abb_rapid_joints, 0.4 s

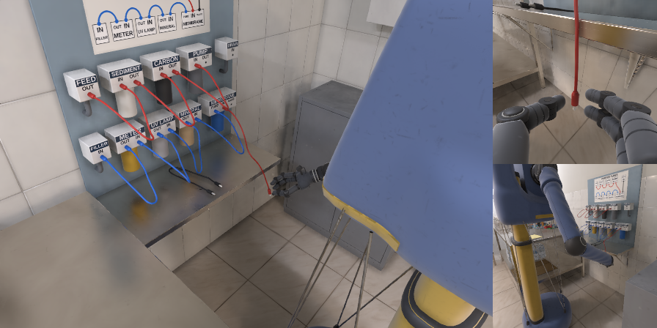R joints -6 39 -25 83 -23 13 109, 635 -290 654, 63 64 -45, 72 -70 1, 31, tips 0 -27 176, 15 26 177, -15 27 177. Torso joints 895. Base. Camera -124 678 1644, 58 -58 -57, -69 -73 4
MoveAbsJ [-6.3,39.4,-24.7,82.8,-23.2,12.9,108.8], vmax, fine, tool0;
g_MoveTo 31.1;
Set_thumb [0.0,-27.1,175.9];
Set_index [15.2,26.2,177.3];
Set_middle [-15.2,26.8,177.2];
Set_torso [895.3];
Set_base [0.0,0.0,0.0];

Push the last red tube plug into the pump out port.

MoveAbsJ [-4.0,37.5,-26.0,80.4,-23.2,12.4,107.1], vmax, fine, tool0;
g_MoveTo 22.4;
Set_thumb [0.0,-21.7,176.5];
Set_index [15.2,22.6,178.5];
Set_middle [-15.2,22.1,177.9];
